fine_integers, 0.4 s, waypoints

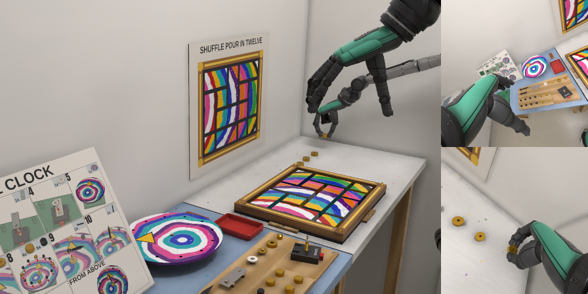R 470 -627 63, 0 0 -100, 97 -26 0, 16, tips 15 31 124, 23 60 125, 6 63 126, -9 40 59, -21 40 54. L 376 308 387, 0 0 -100, -100 0 0, 96, tips 15 12 123, 21 -106 124, 4 -106 125, -13 -107 122, -28 -104 102. Base. Camera 364 1119 574, 26 -91 -32, -96 -28 1
46976,-62677,6344,24894,19120,47,1591,1543,3079,12430,2324,6043,12525,578,6297,12552,-948,4008,5922,-2138,4045,5399,37588,30823,38678,-22204,22207,30,9600,1503,1201,12308,2109,-10568,12423,402,-10623,12529,-1254,-10689,12155,-2815,-10439,10221,0,0,0

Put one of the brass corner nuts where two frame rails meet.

49727,-51649,7247,22946,21427,58,119,1699,5252,11649,2170,5052,12197,578,5000,12052,-1045,4177,5669,-2153,4186,5082,37642,30861,38647,-22207,22210,25,9600,1500,1198,12308,2112,-10566,12424,402,-10620,12530,-1257,-10691,12154,-2816,-10436,10223,-5,2,-1
